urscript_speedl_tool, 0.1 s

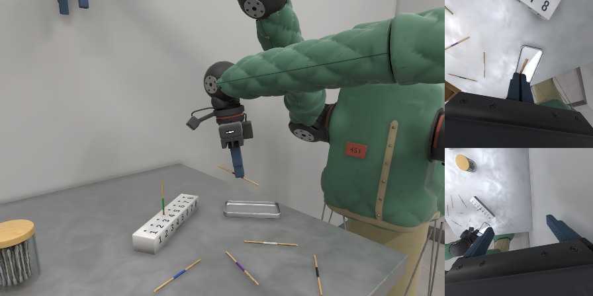R -370 -156 814, 0 100 0, -73 0 69, 110. L 40 228 674, 18 98 -1, 9 0 100, 2. Camera 345, 0 25 97, 100 0 0

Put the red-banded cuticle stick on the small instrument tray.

speedl(in_tool([-0.001, 0.001, 0.000, 0.00, 0.00, 0.00]), a=5) # right
rq_move(0) # right
speedl(in_tool([-0.028, 0.056, 0.116, -0.03, -0.71, 0.00]), a=5) # left
rq_move(255) # left
